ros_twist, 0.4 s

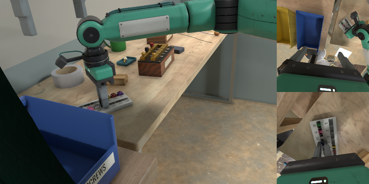R 669 -305 29, 0 0 -100, 82 -57 0, 11. L 573 -113 315, 0 0 -100, 0 -100 0, 110. Camera 240 201 389, 46 -76 -46, -88 -47 -10

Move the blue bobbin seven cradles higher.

right_twist: {linear: {x: 0.000, y: 0.000, z: 0.000}, angular: {x: 0.00, y: 0.00, z: 0.00}}
right_gripper: {position: 0.022}
left_twist: {linear: {x: 0.000, y: 0.000, z: 0.000}, angular: {x: 0.00, y: 0.00, z: 0.00}}
left_gripper: {position: 0.110}
